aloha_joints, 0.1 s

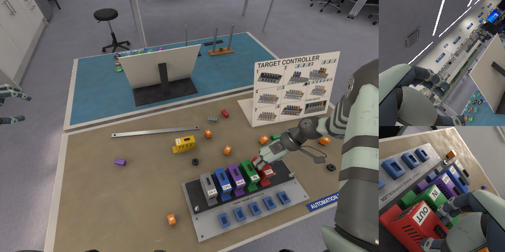R joints 121 14 -29 101 -58 -38 -108, 391 -272 912, 1 1 -100, -30 95 1, 28, tips 13 17 105, 20 58 106, 5 58 105, -9 37 47. L joints 149 115 76 118 60 -13 -94, 424 423 1181, 61 -23 -76, -71 26 -65, 40, tips 13 -13 104, 20 -65 106, 6 -66 105, -8 -34 55. Torso joints 768. Base. Head 0 53. Camera 128 2 1493, 61 0 -80, 0 -100 0
[2.605, 2.014, 1.323, 2.063, 1.042, -0.221, -1.646, 0.50, 0.013, -0.013, 0.104, 0.020, -0.065, 0.106, 0.006, -0.066, 0.105, -0.008, -0.034, 0.055, 2.120, 0.240, -0.515, 1.758, -1.013, -0.661, -1.893, 0.35, 0.013, 0.017, 0.105, 0.020, 0.058, 0.106, 0.005, 0.058, 0.105, -0.009, 0.037, 0.047, 0.768, 0.000, 0.000, 0.000, -0.002, 0.918]

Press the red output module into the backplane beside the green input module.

[2.605, 2.012, 1.320, 2.062, 1.040, -0.220, -1.646, 0.50, 0.012, -0.013, 0.104, 0.020, -0.065, 0.106, 0.006, -0.066, 0.105, -0.008, -0.034, 0.055, 2.094, 0.245, -0.505, 1.745, -1.007, -0.648, -1.898, 0.17, 0.016, 0.041, 0.098, 0.019, 0.046, 0.102, 0.005, 0.048, 0.101, -0.009, 0.037, 0.047, 0.768, 0.000, 0.000, 0.000, -0.002, 0.917]
